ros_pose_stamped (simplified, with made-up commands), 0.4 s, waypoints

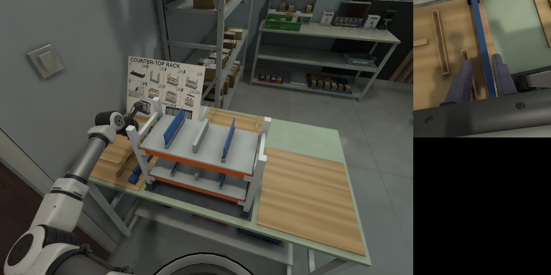R 858 209 905, 56 -33 -76, -37 -92 13, 28. Base. Head -2 45. Camera 252 -3 1471, 71 -3 -70, -4 -100 0
pose: {position: {x: 0.8577, y: 0.2093, z: 0.9046}, orientation: {x: 0.926, y: -0.156, z: 0.321, w: 0.124}}
gripper: {position: 0.0280}
base: {forward: 0.0000, left: 0.0000, turn_left: 0.000}
head: {pan: -0.040, tilt: 0.781}

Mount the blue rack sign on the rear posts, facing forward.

pose: {position: {x: 0.8797, y: 0.1903, z: 0.8308}, orientation: {x: 0.924, y: -0.155, z: 0.325, w: 0.128}}
base: {forward: -0.0001, left: -0.0001, turn_left: 0.000}
head: {pan: -0.040, tilt: 0.783}
